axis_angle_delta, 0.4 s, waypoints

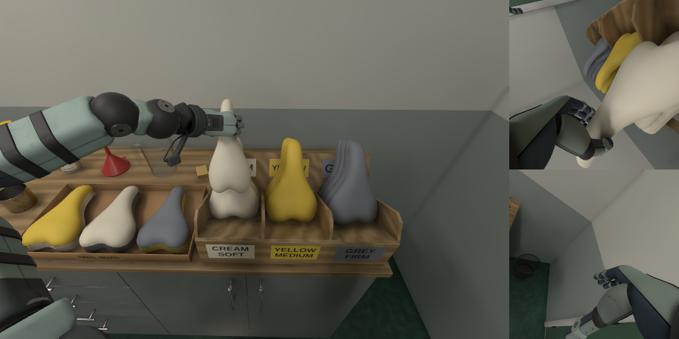R 446 -411 1341, 1 -1 -100, 91 -42 1, 81, tips 13 -10 103, 18 89 104, 3 90 105, -11 90 102. L 576 297 1238, 80 31 -52, -35 94 1, 34, tips 13 -16 104, 17 -63 105, 3 -62 105, -11 -60 102. Base. Head 23 41. Camera 131 33 1548, 69 29 -66, 39 -92 0

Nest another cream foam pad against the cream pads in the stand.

right position: 0.0 0.0 0.0; rotation: 1.00 -0.01 0.08 0.1
left position: 0.4 -1.0 -0.9; rotation: 0.37 -0.88 -0.30 1.6; gripper: 1.8; thumb: 0.1 -1.9 -0.4; index: 0.0 1.2 -0.2; middle: 0.0 0.6 -0.2; ring: 0.1 0.2 0.0
base: 0.0 0.0 0.0
